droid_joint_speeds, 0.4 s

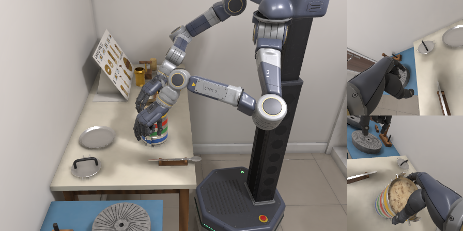R joints 11 54 -84 88 24 -68 55, 489 85 167, 3 3 -100, 91 41 4, 96, tips 15 -20 120, 22 111 121, 4 112 123, -13 107 121, -28 105 102. L joints 69 57 -85 100 33 -71 44, 525 318 202, 0 -1 -100, -97 -26 0, 40, tips 15 -9 125, 15 -84 125, 7 -43 74, -10 -40 66, -21 -39 59. Torso joints 696. Base. Camera 552 1210 883, -11 -82 -56, -99 13 -1

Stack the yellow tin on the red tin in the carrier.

[0.00, -0.02, -0.01, -0.01, -0.02, 0.02, 0.00, 0.00, 0.004, -0.077, -0.009, 0.003, 0.071, -0.010, 0.000, 0.043, -0.005, -0.003, 0.023, -0.004, 0.000, 0.000, 0.000, 0.00, 0.00, 0.00, 0.00, 0.00, 0.00, 0.00, 0.58, 0.000, 0.000, 0.000, 0.000, 0.000, 0.000, 0.000, 0.000, 0.000, 0.000, 0.000, 0.000, 0.000, 0.000, 0.000, 0.000, 0.000, 0.000, 0.000]
